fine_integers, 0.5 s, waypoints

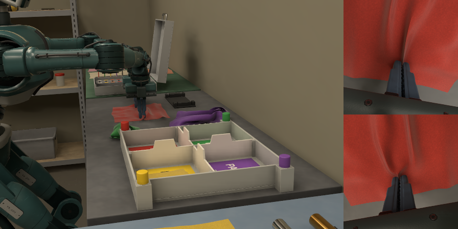R 471 -3 14, 1 2 -100, 100 -2 1, 2. L 474 175 13, -1 1 -100, -100 2 1, 2. Base. Camera 310 -1491 401, 18 95 -25, 98 -19 -4
47150,-280,1378,-22372,-21930,-255,190,47387,17485,1321,-21943,22448,168,189,0,0,0

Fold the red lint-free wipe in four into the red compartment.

47259,-1576,5614,-22363,-21919,-224,216,47416,16342,5463,-21951,22455,232,241,-1,12,1
